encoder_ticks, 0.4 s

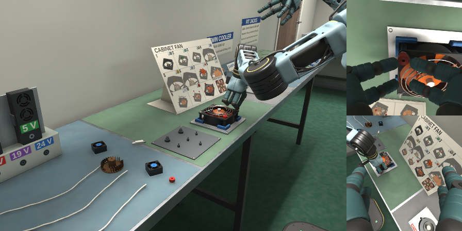R joints 48 75 -23 135 97 -62 89, 433 -147 387, 50 63 -60, 82 -56 9, 112, tips 19 -66 131, 19 66 131, -19 66 131, -19 -66 131. L joints 47 34 -67 104 -132 91 155, 456 113 53, 14 1 -99, -7 100 0, 13, tips 19 15 109, 19 -15 109, -19 -15 109, -19 15 109. Torso joints 781. Base. Camera 25 1089 462, 55 -74 -39, -80 -60 0
2600,2900,1783,3587,3152,1339,3063,112,19,-66,131,19,66,131,-19,66,131,-19,-66,131,2586,2434,1289,3229,551,3083,3807,13,19,15,109,19,-15,109,-19,-15,109,-19,15,109,781,0,0,2048

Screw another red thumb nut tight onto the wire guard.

2600,2899,1782,3587,3151,1338,3063,112,19,-66,131,19,66,131,-19,66,131,-19,-66,131,2586,2434,1289,3230,550,3087,3817,3,19,10,110,19,-10,110,-19,-10,109,-19,11,110,781,0,0,2048
